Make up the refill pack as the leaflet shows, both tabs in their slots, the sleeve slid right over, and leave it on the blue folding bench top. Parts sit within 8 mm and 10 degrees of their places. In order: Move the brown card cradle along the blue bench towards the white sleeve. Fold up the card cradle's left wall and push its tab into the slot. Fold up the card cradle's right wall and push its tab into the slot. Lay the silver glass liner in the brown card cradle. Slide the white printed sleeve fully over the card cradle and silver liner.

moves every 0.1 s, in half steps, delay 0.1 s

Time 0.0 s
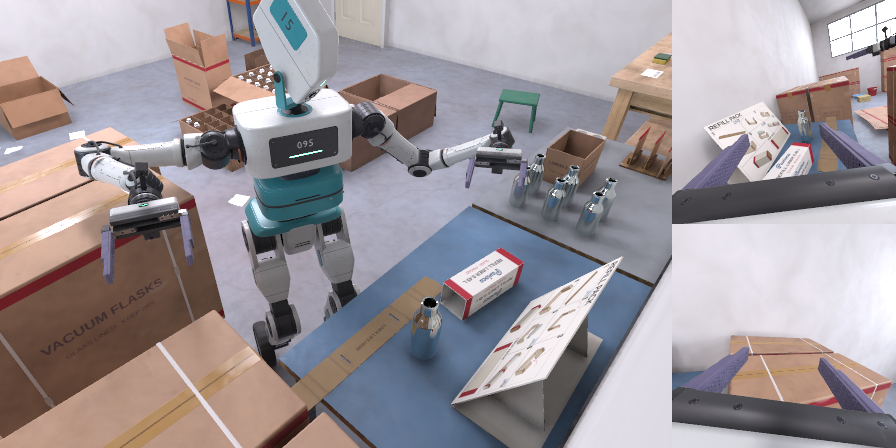C538 R413640399532507406405499468128e338648514 L607678515464507407407509537128e574711606

hold
B499500497
B497500488
B493500476
B489500464
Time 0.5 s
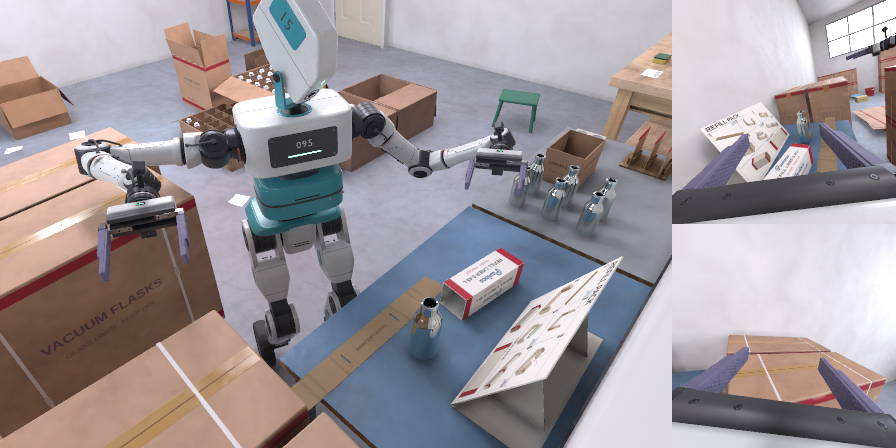C538 R410640400531507405405499469128e337648516 L606678513463507408408509538128e574711605

R496498503 L498498498 B486501453
B484501444
R498500502 B482501437
B481501431
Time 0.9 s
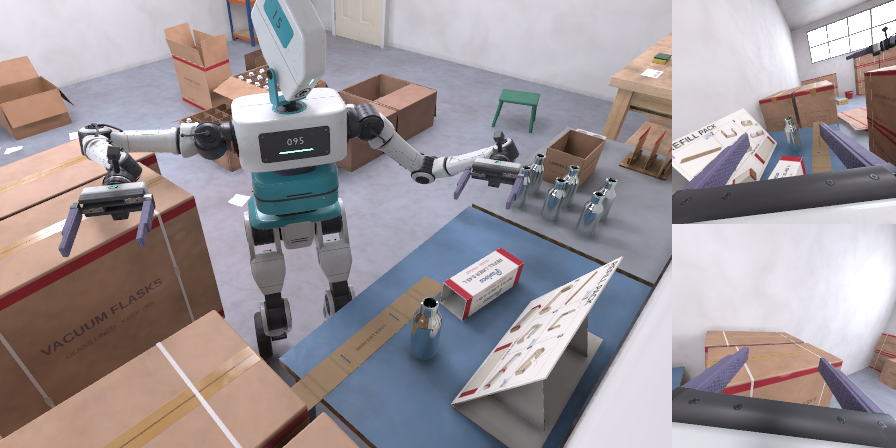C538 R381640418515507401401499485128e329648540 L593678496448507415415509552128e576711595

L498500500 B480501427
R500500500 B479502425
B478502425
B479501427
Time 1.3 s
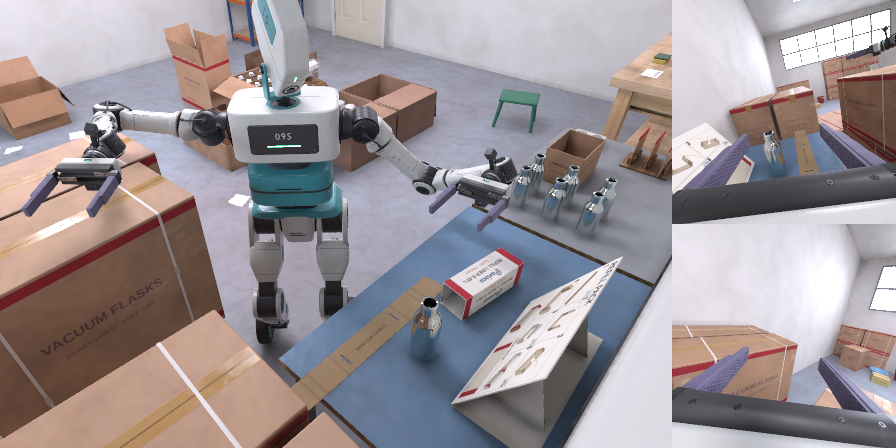C538 R345640449492507401400499508128e323648580 L569678478430507429429509570128e575711578

B480501430
B482501436
B484501444
L502500500 B486501453
